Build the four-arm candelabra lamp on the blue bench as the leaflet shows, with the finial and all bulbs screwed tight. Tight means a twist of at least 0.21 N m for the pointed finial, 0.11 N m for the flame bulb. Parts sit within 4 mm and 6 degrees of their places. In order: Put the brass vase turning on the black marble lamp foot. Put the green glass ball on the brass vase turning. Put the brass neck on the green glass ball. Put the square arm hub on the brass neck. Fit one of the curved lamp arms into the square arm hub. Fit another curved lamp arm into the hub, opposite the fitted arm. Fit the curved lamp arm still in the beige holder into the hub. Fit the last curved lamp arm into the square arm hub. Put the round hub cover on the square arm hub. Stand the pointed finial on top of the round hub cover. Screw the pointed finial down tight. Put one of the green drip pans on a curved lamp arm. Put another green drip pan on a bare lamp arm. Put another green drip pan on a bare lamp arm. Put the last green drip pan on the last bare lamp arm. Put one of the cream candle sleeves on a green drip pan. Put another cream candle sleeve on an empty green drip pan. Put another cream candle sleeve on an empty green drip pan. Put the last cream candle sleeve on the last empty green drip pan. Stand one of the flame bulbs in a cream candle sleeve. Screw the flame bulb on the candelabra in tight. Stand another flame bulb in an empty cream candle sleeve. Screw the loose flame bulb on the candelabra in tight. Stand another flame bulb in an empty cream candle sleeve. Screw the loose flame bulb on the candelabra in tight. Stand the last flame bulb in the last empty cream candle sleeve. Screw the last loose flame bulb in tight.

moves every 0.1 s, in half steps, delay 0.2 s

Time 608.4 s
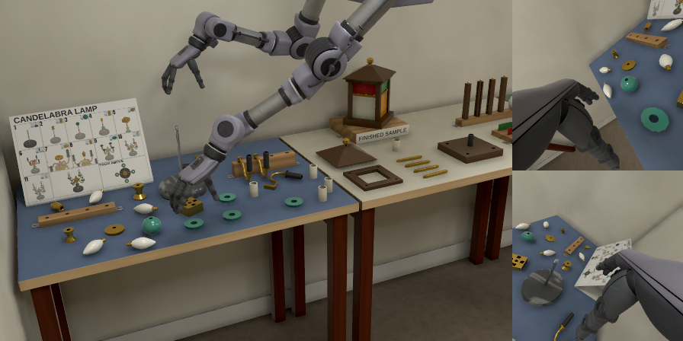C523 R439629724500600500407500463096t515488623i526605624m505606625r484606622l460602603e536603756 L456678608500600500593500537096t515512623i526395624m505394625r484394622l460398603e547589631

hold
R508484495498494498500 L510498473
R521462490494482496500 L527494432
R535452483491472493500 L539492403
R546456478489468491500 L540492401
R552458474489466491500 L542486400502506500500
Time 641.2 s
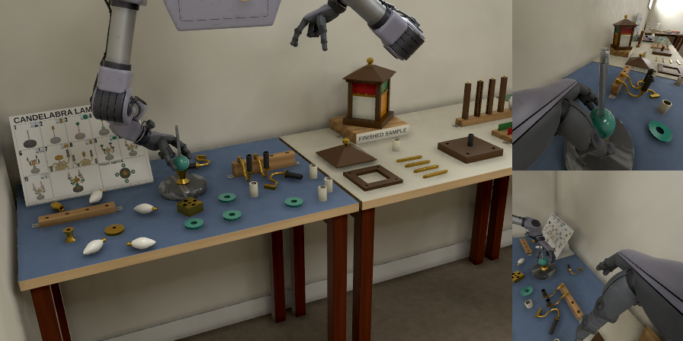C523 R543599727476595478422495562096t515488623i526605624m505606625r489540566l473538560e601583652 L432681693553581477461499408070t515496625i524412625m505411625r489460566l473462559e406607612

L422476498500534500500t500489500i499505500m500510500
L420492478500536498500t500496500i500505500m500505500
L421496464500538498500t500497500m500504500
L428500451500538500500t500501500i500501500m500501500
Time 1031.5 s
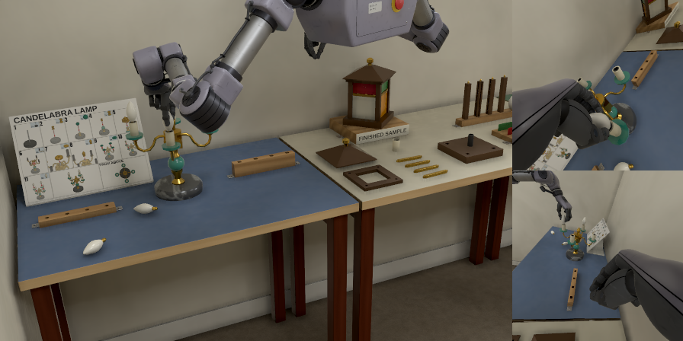C523 R550615758495594467400495499000t515541624i521552625m505549625r488541560l473539555e643599737 L433636663499600500490500400024t517474624i522434625m505435625r488458556l472461552e471600572

hold
hold
L500500500498522500500
L500500500498542500500
L500498500500534500500t498481494r500499500
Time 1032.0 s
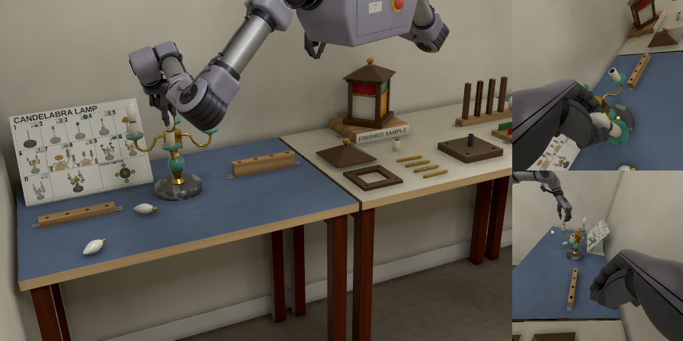C523 R550615758495594467400495499000t515541624i521552625m505549625r488541560l473539555e643599737 L433636663500600500486500401024t517474624i522434625m505435625r488458556l472460551e470600573

hold
Lt496480494
hold
L502500500500504500500
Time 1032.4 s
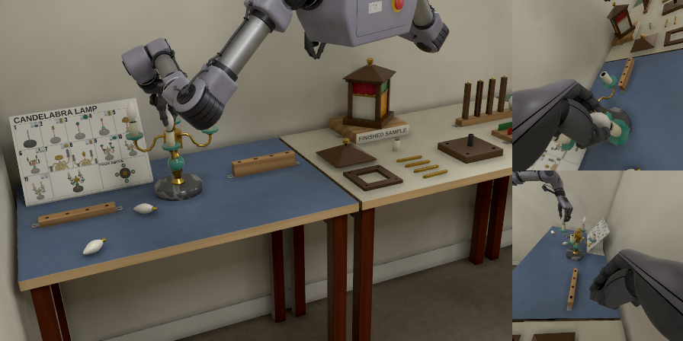C523 R550615758495594467400495499000t515541624i521552625m505549625r488541560l473539555e643599737 L433636663500600500468500405024t518474624i522434625m505435625r488457556l472460551e469600576

L502500500500524500500t495481494
L502500498500540500500
L502500500500532498500
hold
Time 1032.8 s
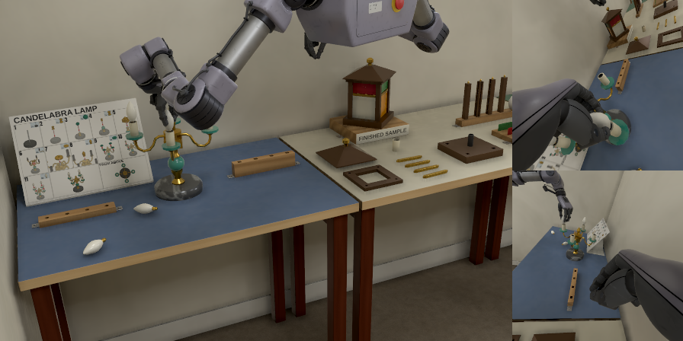C523 R550615758495594467400495499000t515541624i521552625m505549625r488541560l473539555e643599737 L433636663499600500455500411024t518474624i522435624m505434625r488457556l472460551e467601579

L500500500500504500500t494480494i500508498
hold
hold
L500500502498524500500
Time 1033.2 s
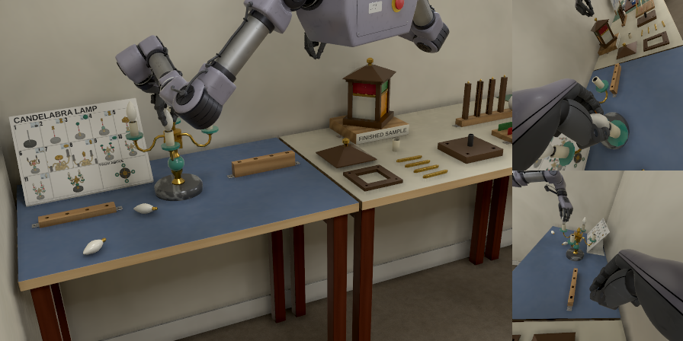C523 R550615758495594467400495499000t515541624i521552625m505549625r488541560l473539555e643599737 L433636663500600500450500413023t517473624i522436624m505434625r488457556l472460551e467601580

L500500500498542500500
L500500502500534500500
Lt495480494i500504499m500510497
L500500504500504500500
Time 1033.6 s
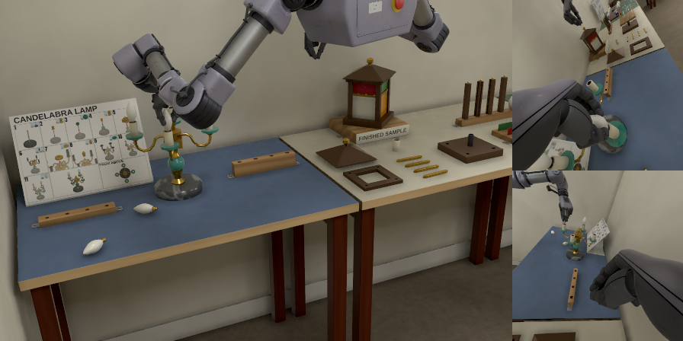C523 R550615758495594467400495499000t515541624i521552625m505549625r488541560l473539555e643599737 L433636663500600500435500424022t516473624i522439624m505434625r488457556l472460551e466603586

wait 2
Lt496485495i500502499m500508497
Lt498495499i500501500m500503499
Lt500501500i500499500m500499500
hold
Lt499500500i500498500m500499500
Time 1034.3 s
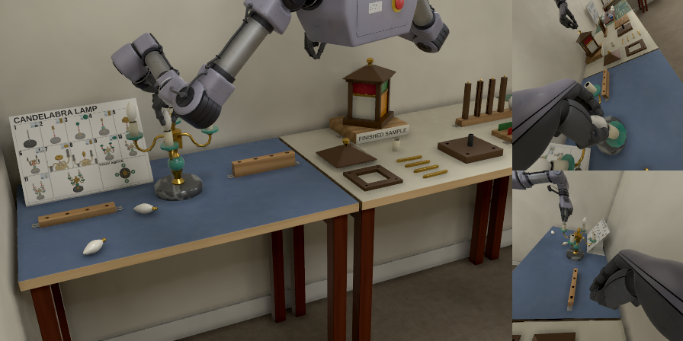C523 R550615758495594467400495499000t515541624i521552625m505549625r488541560l473539555e643599737 L433636663500600499434499425023t516474624i522439624m505434625r488457556l472460551e466603587

Lt499500500m500498500
Lt499502500i500497500m500496500
Lt498505500i501492501m500494500r500501503l500501502
Lt497505499i501491501m500495500r500502506l501502505
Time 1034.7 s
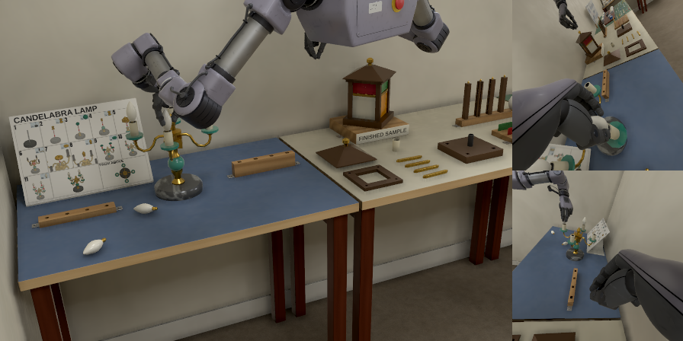C523 R550615758495594467400495500000t515541624i521552625m505549625r488541560l473539555e643599737 L434636663500600500433499425029t517478624i522436624m505430625r488457556l472460551e466604587

Lt497505499i501492501r500503507l501502506
Lt499501500r500502506l500501505
Lt500499500r500501504l500500504
hold
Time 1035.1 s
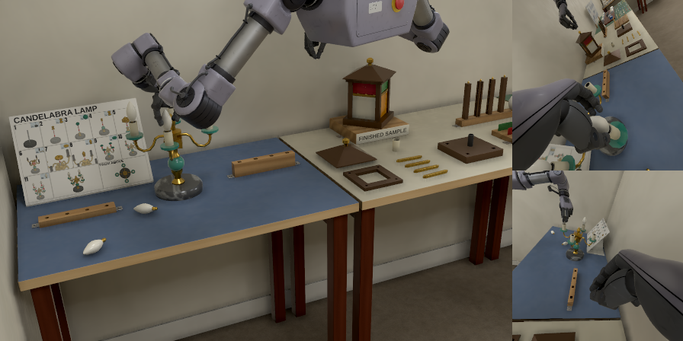C523 R550615758495594467400495499000t515541624i521552625m505549625r488541560l473539555e643599737 L433636663500600500433500425041t514482624i523427625m505426625r489460563l473462557e466604587

Lt501499500r500500502
Lr500500501l500500501
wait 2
L494500500t500497500i500503500m500503500
L488500501t500494500i500504500m500505500
Lt500496500i500504500
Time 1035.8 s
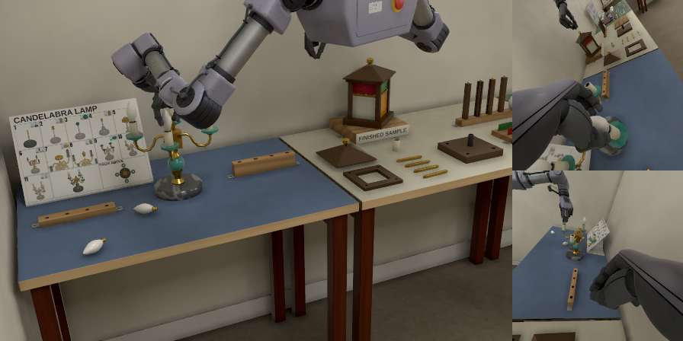C523 R550615758495594467400495499000t515541624i521552625m505549625r488541560l473539555e643599737 L433636663500600500433500425039t515481624i523427625m505426625r489460566l473462559e466604588

Lt500497500i500504500m500505500
Lt500497500i500504500m500504500
Li500504500
Lt500499500i500501500m500501500
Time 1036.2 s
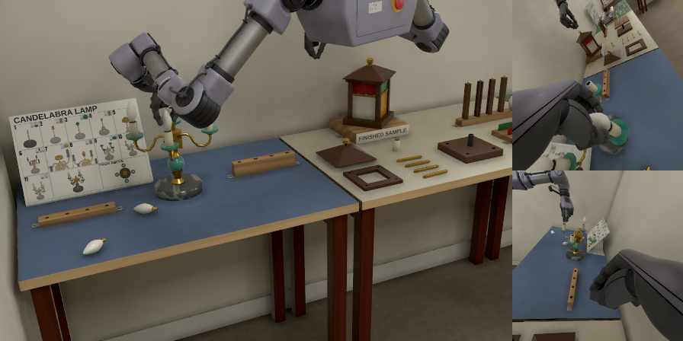C523 R550615758495594467400495499000t515541624i521552625m505549625r488541560l473539555e643599737 L432636663500600500433500425028t515476624i522433625m505433625r489460566l473462559e465604588

Lt500492498i500503499m500504498r500500498l500500498
L502500502500496500500t501484496i500506498m500507497r500500497
L504500502500494500500t501482495i499508498m500508497l500500497
L508500501500492500500t502482495i499508498m500509497r500500497
L508500501500492500500r500500497l500500498
L508500501502492500500l500500498
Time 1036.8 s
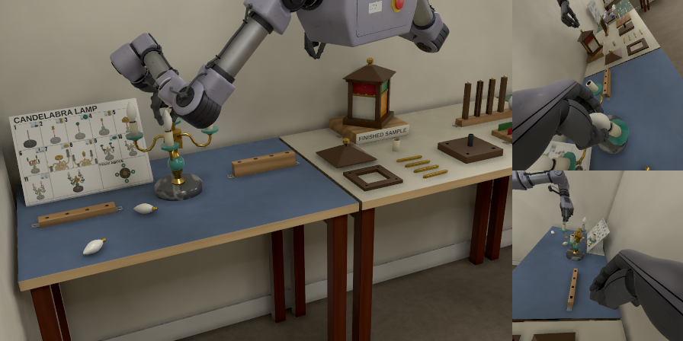C523 R550615758495594467400495499000t515541624i521552625m505549625r488541560l473539555e643599737 L432636663500600500436499424025t515474624i522434625m505434625r489460563l473462557e466604587

L506500502502494500500r500500497l500500498
Ll500500498
hold
Lr500499498l500499498
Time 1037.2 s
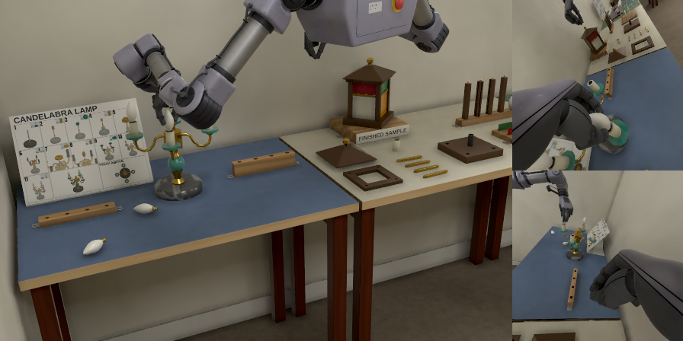C523 R550615758495594467400495499000t515541624i521552625m505549625r488541560l473539555e643599737 L434636663500600500440500420025t515475624i522434625m505435625r489460560l473462554e467603585

hold
Lt502487497i500506499m500506498
Lt500495499i500502499m500502499r500501501l500501501
Lt500501500i500499500m500499500
hold
Li500499500m500499500
Lt500501500i500499500m500499500
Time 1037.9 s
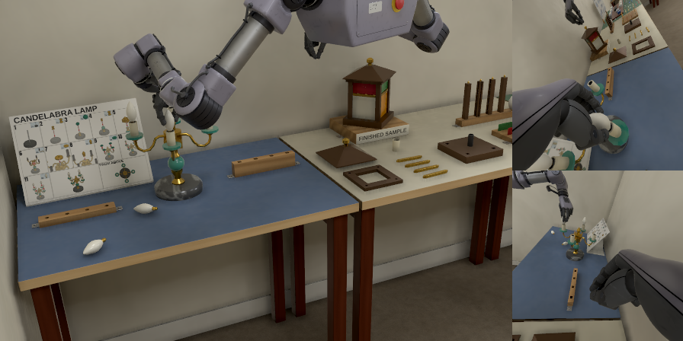C523 R550615758495594467400495499000t515541624i521552625m505549625r488541560l473539555e643599737 L434636664500600500440500420029t515477624i522433625m505433625r489460558l473462553e467603585

Lt500503500i500497500m500497500
Lt500504500i500496500m500496500
hold
Lt500501500i500497500m500497500r500500503l500500502
Lm500497500r500500505l500500504
Li500498500r500500505l500500504
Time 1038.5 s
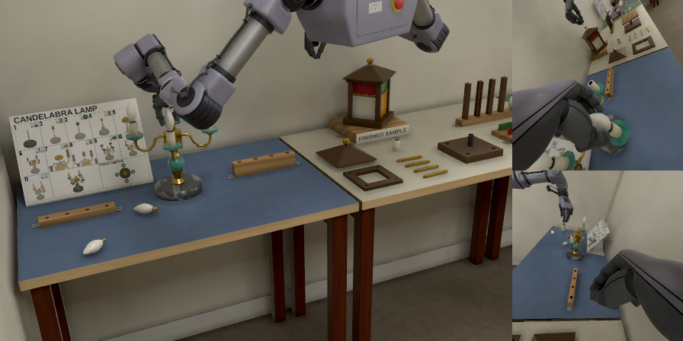C523 R550615758495594467400495499000t515541624i521552625m505549625r488541560l473539555e643599737 L434636664500600500439500420037t515480624i523429625m505429625r489460559l473462554e467603585

Lr500500504l500500504
Lr500500503
hold
L502496500t500502500i500497500m500498500
